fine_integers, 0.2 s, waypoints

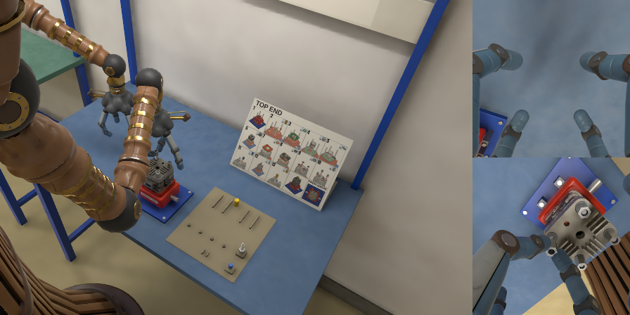R 499 123 203, 0 0 -100, -97 -26 0, 9, tips 0 -14 178, 115 0 177, 0 14 178, -116 0 177. L 499 396 115, 0 0 -100, -1 100 0, 101, tips 0 60 179, 61 0 179, 0 -60 179, -60 0 179. Base. Camera 73 -745 1108, 49 52 -69, 78 -62 9
49858,12309,20288,-24899,19110,-61,877,0,-1422,17813,11535,2,17672,29,1415,17831,-11564,-32,17682,49923,39611,11499,159,-31378,14,10099,0,6032,17865,6055,49,17904,-17,-6028,17863,-6036,36,17879,0,0,0

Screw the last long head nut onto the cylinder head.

49808,12280,19810,-24904,19117,-64,0,0,-592,17295,11499,1,17687,25,117,17031,-11527,-32,17698,49924,39620,11495,160,-31377,11,10082,0,6038,17862,6155,47,17902,-16,-5998,17859,-6047,36,17874,1,2,1
